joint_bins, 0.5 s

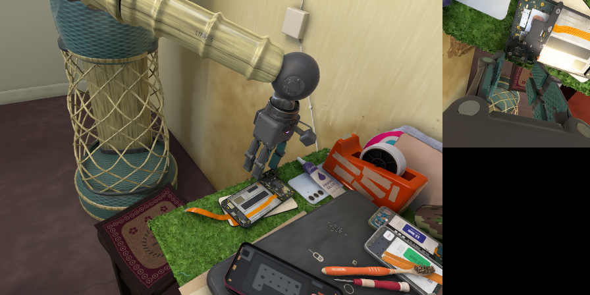R joints 95 -21 66 45 -65 -79 35, 776 384 35, -7 -4 -100, 45 -89 0, 47. Torso joints 627. Camera 1207 126 455, -74 26 -62, 24 96 11

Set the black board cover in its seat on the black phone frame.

126 128 127 126 129 129 126 98 128
